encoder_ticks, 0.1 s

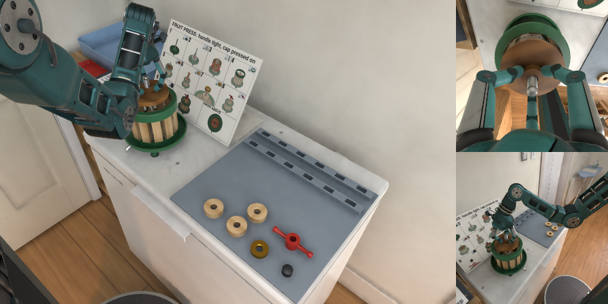R joints -45 28 92 21 -86 151, 402 376 208, 0 0 -100, -20 -98 0, 34, tips 0 -25 151, 23 13 151, -22 13 151. Torso joints 839. Base. Camera 88 -459 789, 42 57 -71, 81 -59 1
1539,2365,3097,2289,1075,3768,34,0,-25,151,23,13,151,-22,13,151,839,0,0,2048

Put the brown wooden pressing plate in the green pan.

1539,2339,3050,2293,1145,3740,19,0,-12,146,5,3,142,-4,2,142,839,0,0,2048
